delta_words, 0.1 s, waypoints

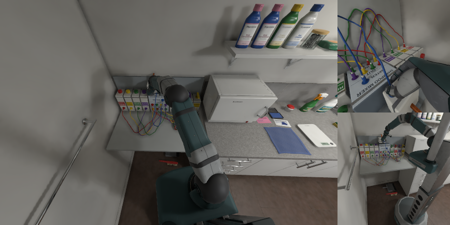R -115 638 773, 38 67 63, -88 48 2, 12, tips 15 28 124, 15 66 125, 6 44 74. Base. Head -10 49. Camera 1790, 0 76 65, 100 0 0

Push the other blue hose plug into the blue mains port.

R left 10 up 18 near 8 ccw 1 open 1t500499500i500500500m500499499 B500500500 E499500
